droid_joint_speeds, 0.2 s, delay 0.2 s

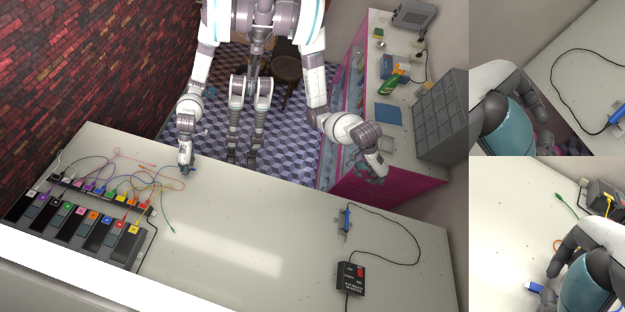R joints 0 15 6 122 10 -76 19, 530 -312 16, 8 9 -99, 97 -24 5, 6, tips 24 39 133, 26 78 135, 9 54 93. L joints 30 18 9 111 -15 -111 39, 621 483 200, 0 1 -100, -50 -87 -1, 3, tips 24 -41 133, 27 -75 135, 9 -55 93. Torso joints 568. Base. Camera 1072 -109 1102, -50 2 -86, -4 100 5

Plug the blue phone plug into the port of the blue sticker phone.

[-0.02, -0.01, -0.01, -0.04, -0.02, 0.07, 0.00, 0.94, 0.000, 0.000, 0.000, 0.000, 0.000, 0.000, 0.000, 0.000, 0.000, 0.00, 0.00, 0.00, 0.00, 0.00, 0.00, 0.00, 0.98, 0.000, 0.000, 0.000, 0.000, 0.000, 0.000, 0.000, 0.000, 0.000, 0.000, 0.000, 0.000, 0.00]
